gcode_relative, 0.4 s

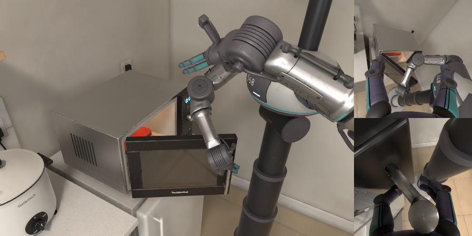R 143 -29 1028, -49 -44 -75, -68 74 0, 21, tips 0 -17 96, 8 16 97, -8 15 97. L 315 106 1493, 9 -92 -37, -88 -25 42, 83, tips 0 50 96, 8 -49 97, -8 -49 97. Camera 495 598 1671, -21 -82 -54, -97 24 1

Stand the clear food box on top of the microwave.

T1 G91 G1 X3.5 Y4.0 Z5.6 A0.0 B0.0 C0.0 S28.0
